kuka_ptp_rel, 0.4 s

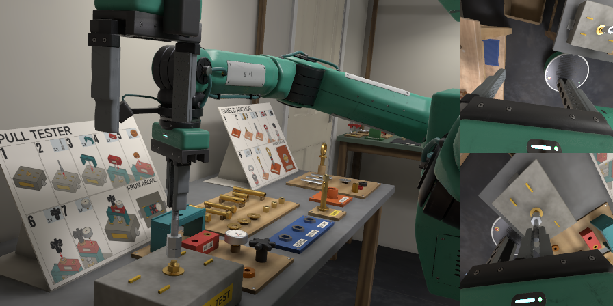R joints 104 -13 -90 72 -76 92 -155, 499 227 181, 0 0 -100, 87 -49 0, 11. L joints 16 120 7 112 126 -100 23, 377 475 349, 0 0 -100, 0 -100 0, 110. Torso joints 573. Camera 83 871 403, 45 -88 -18, -88 -46 6

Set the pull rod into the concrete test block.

R: PTP_REL {A1 -0.81, A2 0.09, A3 -0.68, A4 0.46, A5 -0.55, A6 -0.76, A7 1.21}
R: GRIP(0.5)
L: PTP_REL {A1 -0.04, A2 -0.03, A3 -0.02, A4 -0.05, A5 -0.03, A6 0.00, A7 -0.05}
